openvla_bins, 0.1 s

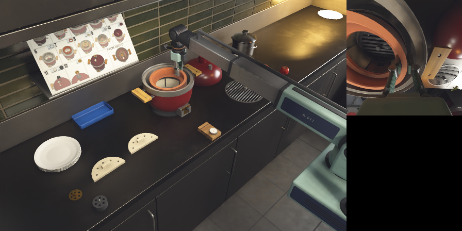R 29 -235 1595, 2 74 67, 62 -54 57, 15. Base. Camera 1028, 0 -76 -65

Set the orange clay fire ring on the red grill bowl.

128 129 129 128 128 128 0 128 128 128
